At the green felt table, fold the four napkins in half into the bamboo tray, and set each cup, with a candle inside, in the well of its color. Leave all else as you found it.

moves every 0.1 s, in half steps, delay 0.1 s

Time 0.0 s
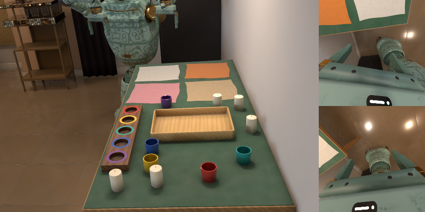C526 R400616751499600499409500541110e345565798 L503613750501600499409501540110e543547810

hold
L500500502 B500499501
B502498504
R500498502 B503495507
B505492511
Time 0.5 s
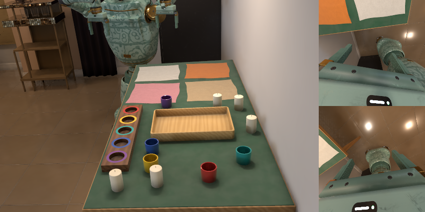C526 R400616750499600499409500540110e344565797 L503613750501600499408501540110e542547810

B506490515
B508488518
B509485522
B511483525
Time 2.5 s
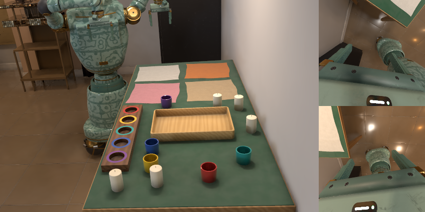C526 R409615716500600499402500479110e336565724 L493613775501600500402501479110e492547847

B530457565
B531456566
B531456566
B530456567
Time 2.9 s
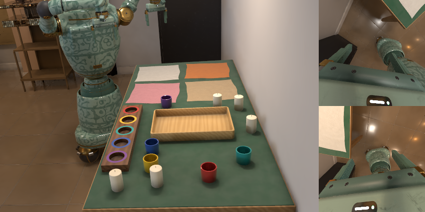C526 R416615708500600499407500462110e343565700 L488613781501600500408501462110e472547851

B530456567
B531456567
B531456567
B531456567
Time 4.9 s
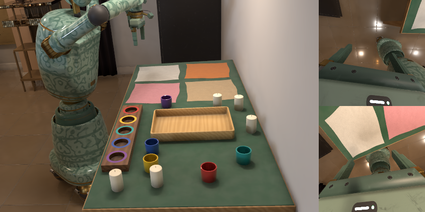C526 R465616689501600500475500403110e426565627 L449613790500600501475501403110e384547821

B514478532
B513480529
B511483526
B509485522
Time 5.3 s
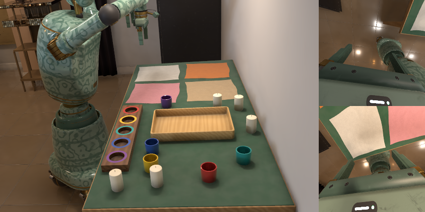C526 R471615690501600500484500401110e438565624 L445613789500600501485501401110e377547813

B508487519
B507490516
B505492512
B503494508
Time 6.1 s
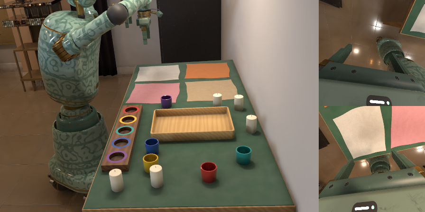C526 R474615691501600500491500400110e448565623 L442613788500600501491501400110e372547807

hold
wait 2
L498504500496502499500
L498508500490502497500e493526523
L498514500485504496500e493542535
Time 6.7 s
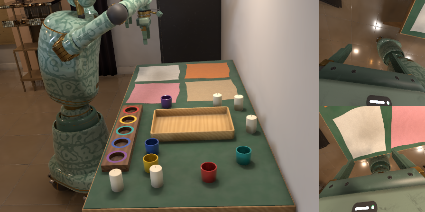C526 R474615691501600500491500400110e448565623 L442613788501600500491500400110e372548807

L500520498481508495500e494554545
L503524494477510495500e497566551
L506528487475514495500e505580554
L513534476473520494500e518592556
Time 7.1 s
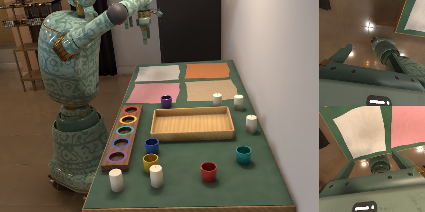C526 R474615691501600500491500400110e448565623 L442618788504599485486486402110e371559817

L517536463471526492500e532600554
L520534451473532492500e549602548
L524530438477538491500e568600539
L528526427481544491500e589594528
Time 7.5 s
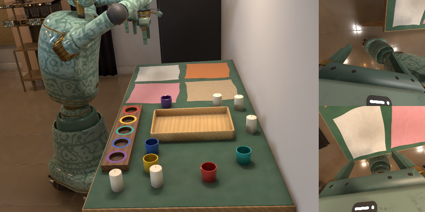C526 R474615691501600500491500400110e448565623 L446626781504593463466467412110e377581829

L529520417485550490500e605580516
L524512412490554489500e615558502
L520506410496556486500e622542489
L516502413504558483500e624520475
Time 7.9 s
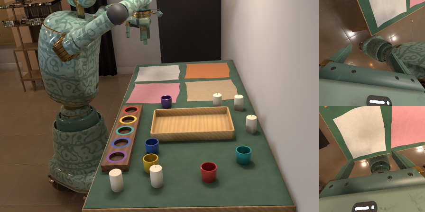C526 R474615691501600500491500400110e448565623 L453631763494588453434461435110e400598832

L513498419512556482500e620496463
L508496428516552482500e609470453
L506496439520550481500e596456447
L503494451524546481500e581448445
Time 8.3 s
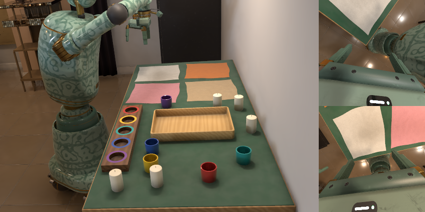C526 R474616691501600500491500400110e448565623 L456631745487592464409474467110e426598824

L503494463526538482500e565446447
L504494473524532483500e549444447
L505494479522526485500e538448452
L504494485520520487500e529456460
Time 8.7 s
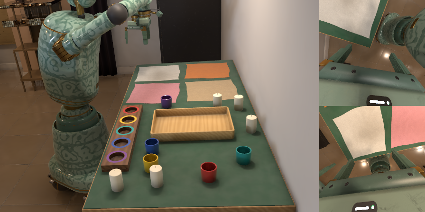C526 R474615691501600500491500400110e448565623 L457630735492599486401491494110e442586812

L505496491515516490500e516466470
L503496495509510493500e508478483
L500498500505504495500
L500498500
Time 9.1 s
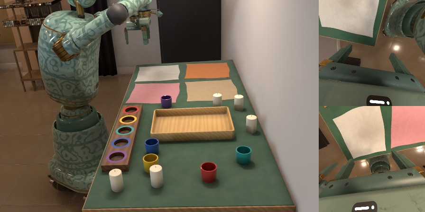C526 R474616691501600500491500400110e448565623 L458629733499600499400499506110e446579805

hold
hold
hold
R500502498500504500500 L500500500
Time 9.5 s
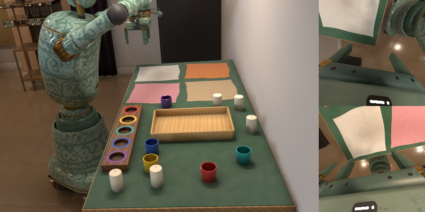C526 R474615691501600500491500400110e448565623 L458629733500600500400500507110e446578805

R500504498500508500495 L502502498500500500495
R501508496500514500500 L508504497
R503514494500520500495 L514506496500500500490
R505518491500526500500 L517510494
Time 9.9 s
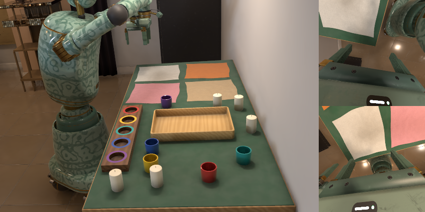C526 R474617690501600500484500401105e448566623 L459629733500600500400500507110e447579804

R507520489500532500494 L519512493500500500484
R506522487500534500500 L519512493
R506524487500534500494 L521514493500500500494
R507524489500536500500 L521514493
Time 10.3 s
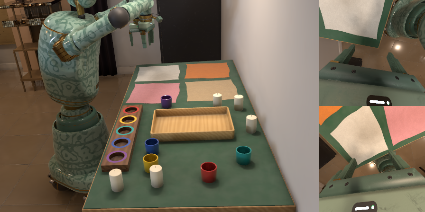C526 R476621688501600500462500407094e449569620 L464632731500600500400500507094e449581803

R507524489500536500494 L521512493500498498494
R506524487500536500500 L521512491
R506524487500536500495 L521514491500500500494
R507524489500536500500 L521514493
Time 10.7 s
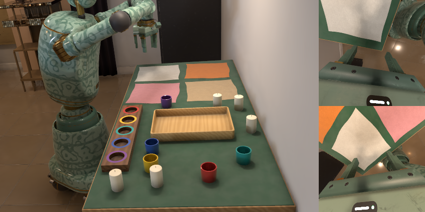C526 R478627685501600500438500421082e450573618 L469635730500600500400500506082e452583800

R509524489500534500494 L521514493500500498495
R507524489500534500500 L523512493
R507524489500536500494 L521512493500500500494
R507524489498536500500 L521512493
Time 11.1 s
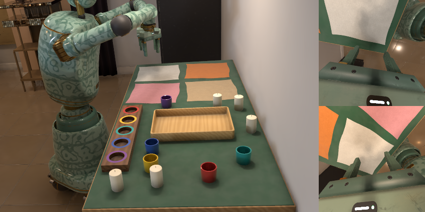C526 R480633683500600500419500441071e451577616 L474639728500600500400500506071e454585798

R506524487498536500494 L521514493500498500494
R506524487500536500500 L521514493
R507524489500534500494 L523512493500500498494
R507524489500534500500 L521512493
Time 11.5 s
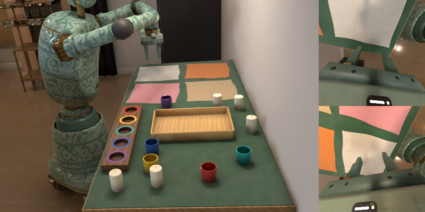C526 R481638680500600500406500466059e452580614 L479642726499600500400499505059e456588796

R507524489500536500493 L521512493500500498493
R507526489500532500500 L519516491
R505530493500528498500 L517522492
R504536497500522498500 L513528492
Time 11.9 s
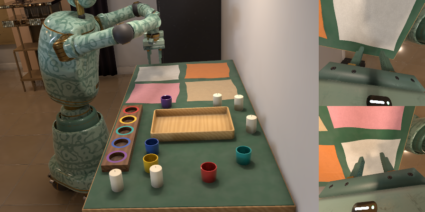C526 R483644678500600500400500492046e453585612 L484645725500600500400500505046e458590793

R502540500500514500500 L507536493
R500546502500508500500 L505542491
R501548506 L501546492
R499542506 L499542494
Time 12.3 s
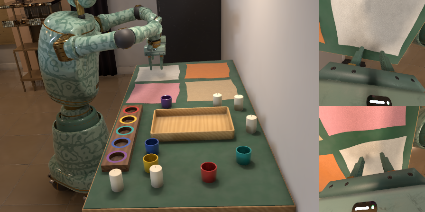C526 R484653678500600500400500504046e454591612 L486653723500600500400500505046e460595791

R499534506 L499534494
R499522504 L497524496
R498514502 L497514496
hold
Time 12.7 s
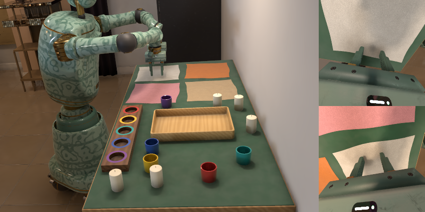C526 R484661679500600500400500504046e455595613 L486661722500600500400500505046e461600790

L498500500
hold
hold
L500498500
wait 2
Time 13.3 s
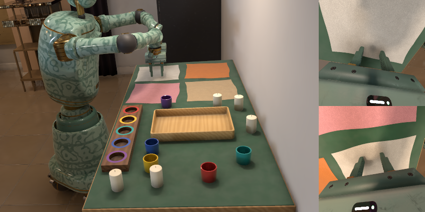C526 R484662679500600500400500504046e455596613 L486662722500600500400500505046e461601790

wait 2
R498500500 L498502500
R498504500 L500504500
R498508500 L500508500
R498512500 L500512500
R498512500 L500512500
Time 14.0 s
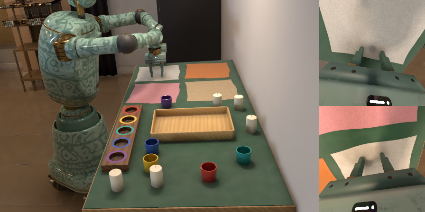C526 R484663679500600500400500504046e455596613 L486663722500600500400500505046e461601790

R500512500 L500512500
R500510500500502500500 L500508500
R498506500 L500506500
hold
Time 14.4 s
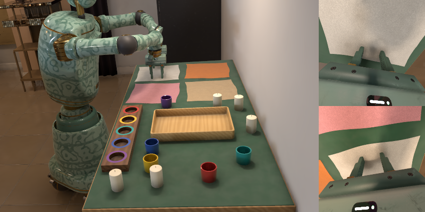C526 R484665679500600500400500505046e455598614 L486665722501600500400501505046e461603790

hold
R500506498500500502494 L500506500500500502494
hold
R498506500
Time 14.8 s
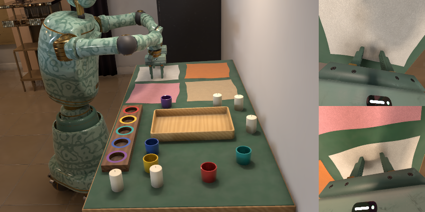C526 R484665679501600500400501505041e455598613 L487666722500600500400500505041e461603789

hold
R498506500500500502494 L498506500498500500494
hold
L498506500500500502500
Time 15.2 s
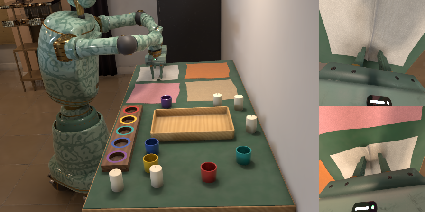C526 R484665679501600500400501505035e455598613 L487666722501600500400501505035e461603790

hold
R496506499500500502494 L500506500500500500494
hold
L498506500
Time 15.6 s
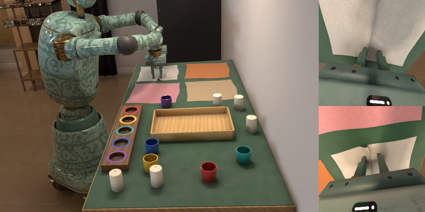C526 R484665679501600500400501505030e455598613 L487666722501600500400501505029e461603790

hold
R498506500500500502494 L498506500500500502494
hold
hold
hold
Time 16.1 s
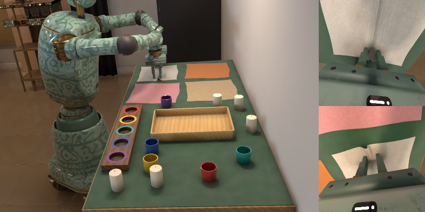C526 R484665679501600500400501505024e455598613 L487666722500600500400500505024e461603789

R498506498498500502493 L498506500500500500494
hold
hold
hold
R498506500500500502495 L500506500500500502494
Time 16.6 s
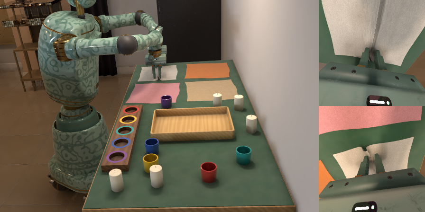C526 R484665679501600500400501505018e455598614 L487665721501600500400501505018e461603790

hold
hold
hold
R496506499500500500494 L500506500500500500495
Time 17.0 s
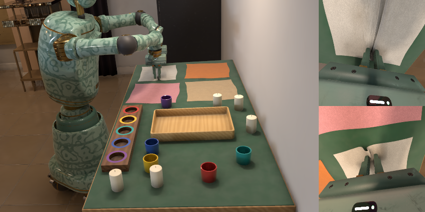C526 R484665679500600500400500505014e455598614 L487665721500600500400500505013e461603789

hold
R498506498500500502503
hold
R500506500500500502495
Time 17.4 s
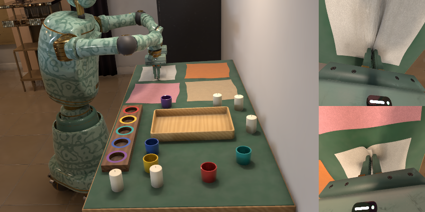C526 R484665679501600500400501504007e455598613 L487665721500600500400500505006e461603789

hold
hold
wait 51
R498502498 L500504502
R498498498 L500498502
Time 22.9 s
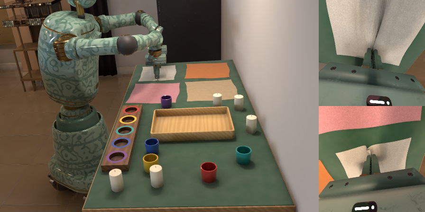C526 R484665679500600500400500504002e455598613 L487665721500600500400500505006e461603789

R500490500 L498490502
R500480500 L498482500500498500495
R498472500 L498472500
R498468498 L498466500
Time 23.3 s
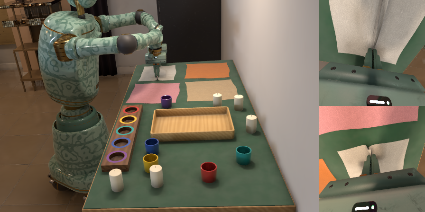C526 R484662679500600500400500504002e455597613 L487663722500600500400500504002e461602790

R500464500 L498464500
R500462500 L500464500
R500462500 L500464500
R500464500 L498464500
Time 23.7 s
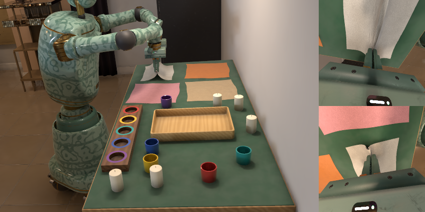C526 R484654679500600500400500504002e454592613 L487655722500600500400500504002e461597790

R500464500 L498464500
R498464500 L500464502
R496464501498504500500 L502466502500504500500
R496468503498508500500e499490504 L505468503500508500500
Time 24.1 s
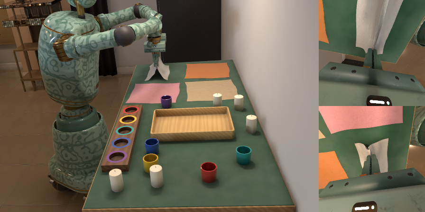C526 R484647679500600500400500505002e454587613 L487647722500600500400500505002e460592790

R493470509500514500500 L511470505500514500500
R489474512500520500500 L519472507500520500500
R486476516500526500500 L525474509500526500500
R483478521500532500500 L530478510500532498500
